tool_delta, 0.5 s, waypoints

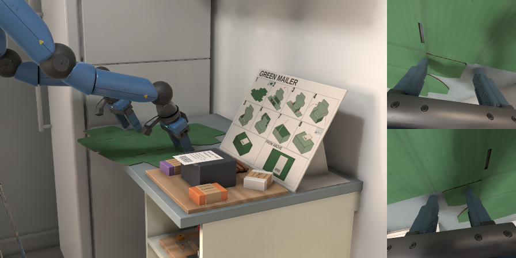R -34 488 1554, 29 87 40, -62 -15 77, 48. L -234 488 1809, 43 87 23, -61 10 78, 80. Base. Camera 1350, 0 27 96, 100 0 0

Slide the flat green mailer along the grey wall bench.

R551498479506499513502 L516502498507503511501 B500500499
